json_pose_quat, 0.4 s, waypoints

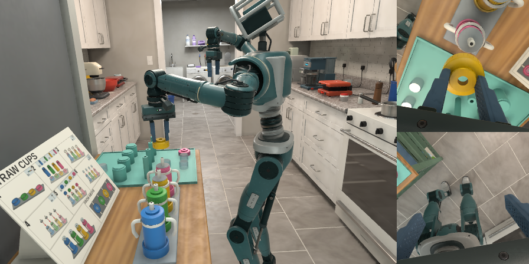R 316 -156 371, 0 0 -100, 0 -100 0, 110. L 290 485 212, 1 -1 -100, 76 65 0, 35. Base. Camera -205 1281 522, 38 -87 -30, -92 -39 -3
{"right": {"position": [0.316, -0.156, 0.371], "rotation": [0.001, -1.000, 0.000, 0.001], "gripper": 0.110}, "left": {"position": [0.290, 0.485, 0.212], "rotation": [0.005, 0.420, 0.907, -0.002], "gripper": 0.035}, "base": [0.000, 0.000, 0.000]}

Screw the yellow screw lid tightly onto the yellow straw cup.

{"left": {"position": [0.243, 0.577, 0.212], "rotation": [0.001, 0.196, 0.981, 0.001], "gripper": 0.019}}
